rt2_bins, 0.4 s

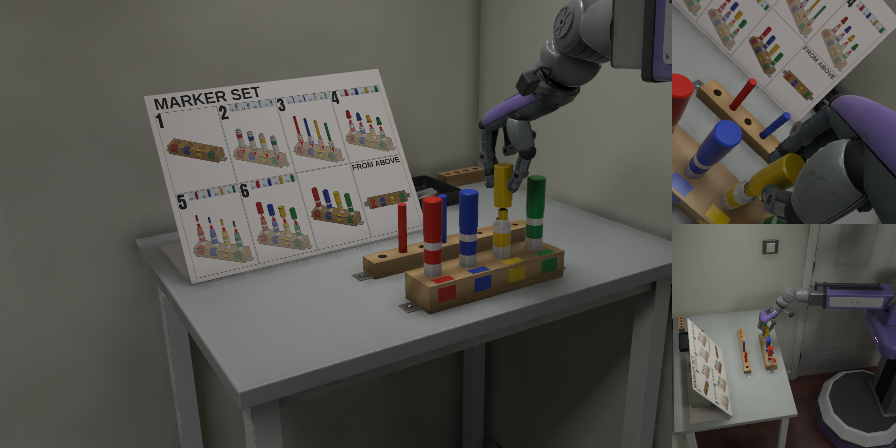R 670 -77 152, 0 0 -100, 99 17 0, 16, tips 15 32 121, 24 64 123, 6 63 122, -8 29 64, -17 31 57. Base. Camera -84 504 425, 87 -38 -33, -41 -91 -5

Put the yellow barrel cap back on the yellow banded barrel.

0 128 128 116 128 128 128 251 128 128 128 128 128 128 128 128 128 128 128 128 128 128 128 128 128 128
